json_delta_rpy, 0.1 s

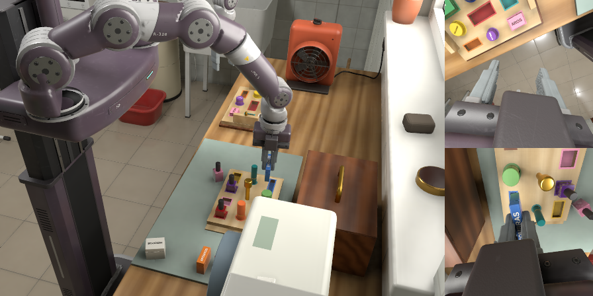R 484 79 977, -1 0 -100, -98 -17 1, 12. L 234 470 1061, 0 0 -100, -58 -82 0, 60. Base. Camera 635 -853 1722, -23 77 -60, 95 30 1

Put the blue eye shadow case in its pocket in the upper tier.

{"right": {"position": {"x": 2.4, "y": 5.0, "z": -12.7}, "rotation": {"roll": 0.1, "pitch": -0.1, "yaw": -2.3}, "grip": 0.00}}
